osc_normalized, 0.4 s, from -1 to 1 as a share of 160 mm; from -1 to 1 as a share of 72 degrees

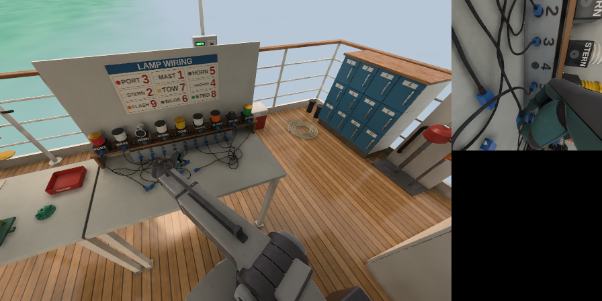R 737 59 64, 3 -78 -63, 100 4 -1, 0, tips 15 39 120, 16 63 122, 7 32 74, -8 28 66, -17 31 57. Base. Camera 27 136 836, 64 -31 -71, -44 -90 0

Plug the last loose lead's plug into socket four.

[0.124, 0.110, 0.073, 0.000, 0.002, 0.396, 0.99, 0.000, 0.000, 0.000, 0.000, 0.000, 0.000, 0.001, 0.003, -0.008, 0.001, 0.006, -0.005, 0.000, 0.000, 0.000, 0.000, 0.000, 0.000]
